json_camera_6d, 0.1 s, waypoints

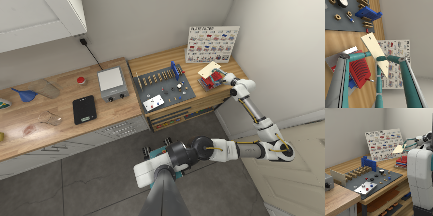R 387 -286 949, -41 -55 72, 46 -81 -36, 28, tips 0 -27 200, -4 -1 192, -26 16 203. Base. Camera 973, -1 -36 -93
{"arm": {"position": [0.387, -0.286, 0.949], "rotation": [-0.787, -0.184, -0.589, 0.459, -0.812, -0.360], "gripper": 0.028, "thumb": [0.000, -0.027, 0.200], "index": [-0.004, -0.001, 0.192], "middle": [-0.026, 0.016, 0.203]}, "base": [0.000, 0.000, 0.000]}

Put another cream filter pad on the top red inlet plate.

{"arm": {"position": [0.449, -0.279, 0.974], "rotation": [-0.561, -0.248, -0.790, 0.697, -0.656, -0.289], "gripper": 0.038, "thumb": [0.000, -0.023, 0.199], "index": [-0.022, -0.013, 0.180], "middle": [-0.018, 0.021, 0.202]}, "base": [0.000, 0.000, 0.000]}
